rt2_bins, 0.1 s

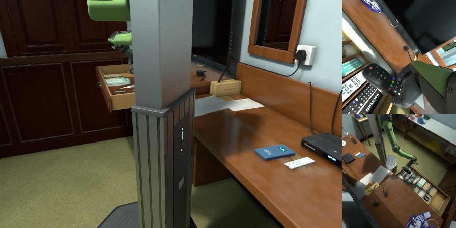R 363 -558 882, -22 13 -97, -61 -79 3, 37, tips 15 19 124, 24 72 126, 6 72 125, -10 43 56. Base. Camera -454 683 1226, 40 -83 -39, -90 -43 0

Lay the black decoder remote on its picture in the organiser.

0 128 128 125 131 128 142 194 128 128 128 128 128 128 128 128 128 128 128 128 128 128 128
